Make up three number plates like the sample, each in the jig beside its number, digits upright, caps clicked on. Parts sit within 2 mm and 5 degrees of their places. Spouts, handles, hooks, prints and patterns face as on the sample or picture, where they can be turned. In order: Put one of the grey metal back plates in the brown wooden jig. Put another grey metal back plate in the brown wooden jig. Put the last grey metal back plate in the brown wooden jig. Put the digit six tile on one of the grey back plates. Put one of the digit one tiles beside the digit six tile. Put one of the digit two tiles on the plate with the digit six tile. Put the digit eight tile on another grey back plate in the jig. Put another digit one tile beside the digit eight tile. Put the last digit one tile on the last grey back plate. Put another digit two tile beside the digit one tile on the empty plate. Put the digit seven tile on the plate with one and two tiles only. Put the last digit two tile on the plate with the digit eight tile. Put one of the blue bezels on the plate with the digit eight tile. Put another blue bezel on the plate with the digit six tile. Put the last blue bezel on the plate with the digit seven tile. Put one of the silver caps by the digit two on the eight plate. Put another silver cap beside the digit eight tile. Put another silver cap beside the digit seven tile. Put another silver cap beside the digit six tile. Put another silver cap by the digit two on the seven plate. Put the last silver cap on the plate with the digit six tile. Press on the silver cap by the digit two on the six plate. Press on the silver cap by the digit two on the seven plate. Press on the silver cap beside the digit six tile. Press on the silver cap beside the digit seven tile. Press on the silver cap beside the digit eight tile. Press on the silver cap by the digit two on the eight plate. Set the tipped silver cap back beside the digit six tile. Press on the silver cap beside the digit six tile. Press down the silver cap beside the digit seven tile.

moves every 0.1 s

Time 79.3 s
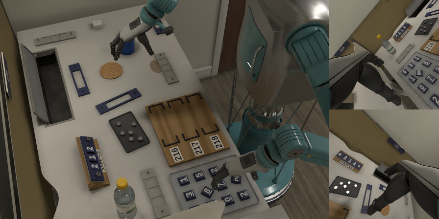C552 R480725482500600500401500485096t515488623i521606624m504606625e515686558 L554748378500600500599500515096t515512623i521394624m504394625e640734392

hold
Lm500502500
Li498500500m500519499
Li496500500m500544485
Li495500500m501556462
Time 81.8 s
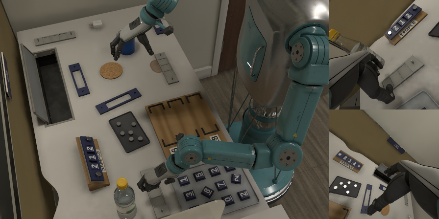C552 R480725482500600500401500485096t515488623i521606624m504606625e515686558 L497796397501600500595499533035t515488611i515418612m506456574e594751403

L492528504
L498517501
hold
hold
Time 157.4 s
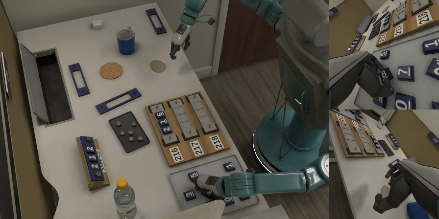C552 R522785544500600500434500425036t515512611i515582612m506544574e570749626 L541807397500600500585500447015t517475606i518433607m506456572e629766394

Lt500493498i501507498m500500497
Lm500500497
Lm500500497
L500498500i501508497m500500497
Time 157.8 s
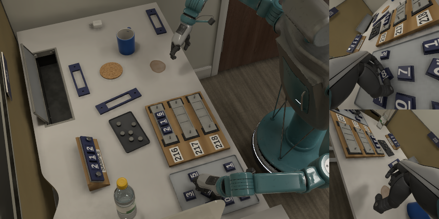C552 R522785544500600500434500424036t515512611i515582612m506544574e570749626 L541807397500600500585500447014t517474606i517433608m506456568e629766394

L500492500
L500483501m500500497
L500468507500498500500
L500458516500495500500m500500497
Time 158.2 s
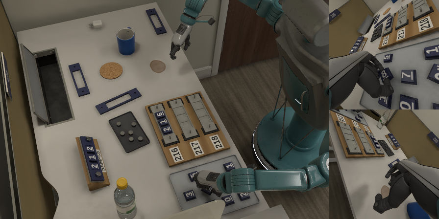C552 R522785544500600500434500424036t515512611i515582612m506544574e570749626 L541800398500600500585500448014t517474607i517433608m506456565e629763394

L499462534500491500500
L498475550500486500500e505487497
L498488559500484500500
L499496562500483500500
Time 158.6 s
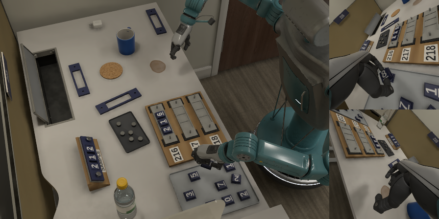C552 R522785544500600500434500424036t515512611i515582612m506544574e570749626 L540788413500600499592500461014t517474607i517433608m506456563e630757393

L499500564501482500500
L498500564501482500500
L498500564501482500500
L498499564501482500500e466490525
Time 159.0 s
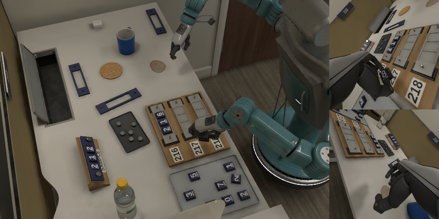C552 R522785544500600501434500425036t515512611i515582612m506544574e570749626 L540788444500600499599500489014t517474607i517433608m506456563e621756399

L498500563501482500500e463489531
L498500563501482500500e461490538
L498502563501482500500
L498504561500482500500
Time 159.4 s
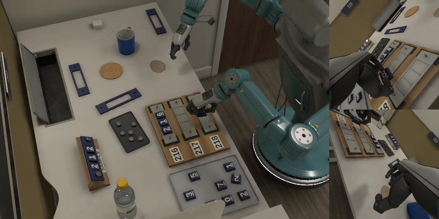C552 R522785544500600501434500425036t515512611i515582612m506544574e570749625 L539788471500600500599500515014t517474607i517433608m506456563e605752414

L499516553500484500500
L499527542500488500500
L500529523500494500500
L500523508500498500500e497509507
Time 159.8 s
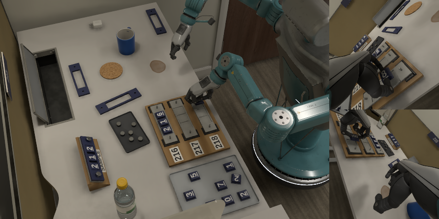C552 R522785544500600500434500425036t515512611i515582612m506544574e570749625 L539797489501600499595500532014t517474607i517433608m506456563e595755431

L500513501
hold
hold
hold
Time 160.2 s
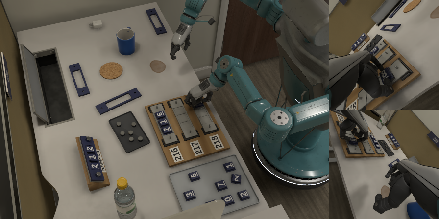C552 R522785544500600500434500424036t515512611i515582612m506544574e571749626 L539801489500600500594500533014t517474607i517433608m506456563e595756431

L500502499500501500500
L501504499
L501505499500501500500
L500505500
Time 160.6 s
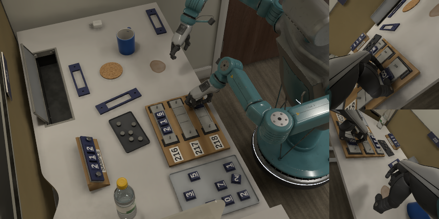C552 R522785544500600500434500424036t515512611i515582612m506544574e570749626 L539802489500600500595500532014t517474607i517433608m506456563e595757431

L500504500
L500503500
hold
hold
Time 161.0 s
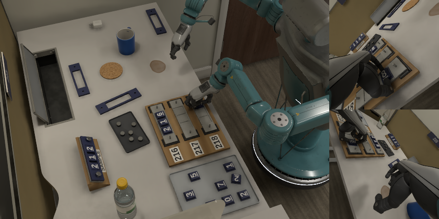C552 R522785544500600500434500425036t515512611i515582612m506544574e571749626 L539803489500600500595500531014t517474606i517433608m506456563e595758431

Lt500497499i501504499
L500500500t500500501i500501500
Lt500501500i500499500
Lt500502500i500498500
L500499500t500503500i500497500
L500497500t500503500i500497500
L500490500t499503500i499496500m500500501
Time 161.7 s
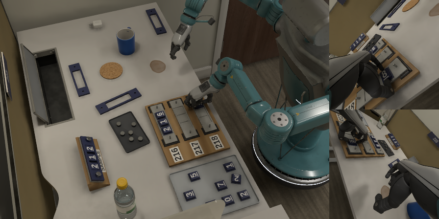C552 R522785544500600500434500424036t515512611i515582612m506544574e570749626 L539802489500600500595500532020t517477607i517429608m506456563e595757431

L501483497m500501506
L505476484m500500506
L511473469m500500506
L517480454m500500506e524490459
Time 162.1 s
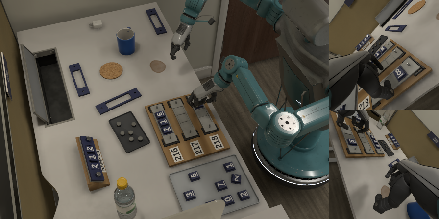C552 R522785544500600500434500424036t515512611i515582612m506544574e571749626 L542792480500600500595500531022t516479607i516427608m506456570e598753425

L520491444e533496451
L521498440e539501451
L521500440e543503455
L521500440e547505458
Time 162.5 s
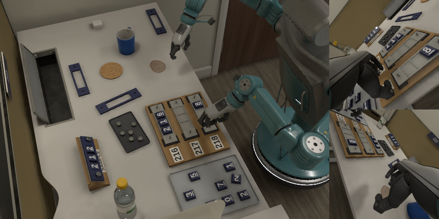C552 R522785544500600500434500424036t515512611i515582612m506544574e571749626 L551791454500600500595500531022t516479607i516427608m506457574e614753404

L522501440e550504463
L522502440e553504468
L521504442e553504474
L518515450
